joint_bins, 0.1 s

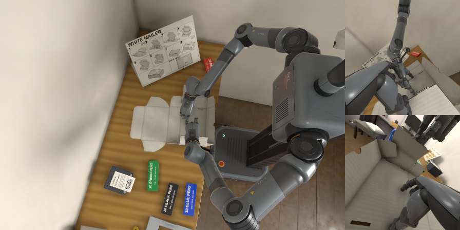R joints 36 43 -72 93 69 -32 -29, 472 -52 17, 0 2 -100, 24 97 2, 60, tips 16 -7 123, 28 95 126, 6 44 73, -13 41 66. L joints 72 67 -118 114 26 12 33, 434 74 152, 4 -25 -97, -16 95 -26, 28, tips 17 -16 108, 27 -77 109, 6 -44 75, -13 -41 67. Torso joints 802. Base. Camera 487 406 1309, 6 -33 -94, -99 -15 -1

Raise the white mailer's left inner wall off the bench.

128 128 128 128 128 128 128 154 128 128 128 128 128 128 128 128 128 128 128 128 119 122 135 126 131 113 127 111 128 132 133 128 123 134 128 128 128 128 128 128 128 128 128 128
